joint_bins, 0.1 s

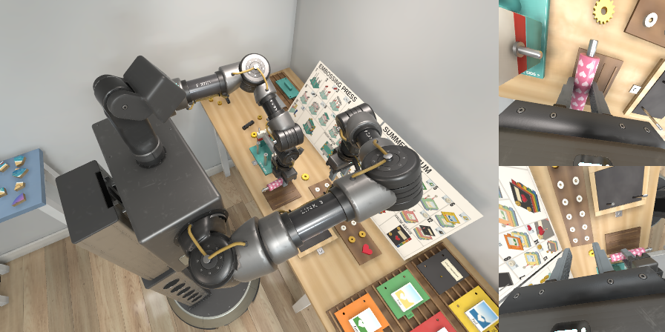R joints 109 15 -120 89 -66 19 79, 571 -159 210, 0 0 -100, -99 12 0, 40. L joints 93 -6 -122 93 -58 1 5, 449 -8 65, 0 0 -100, -7 -100 0, 29. Torso joints 783. Base. Camera 67 -413 1027, 27 47 -84, 84 -54 -4

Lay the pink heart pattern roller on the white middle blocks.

128 128 128 127 128 128 128 92 134 132 136 125 121 135 147 1 128 128 128 128
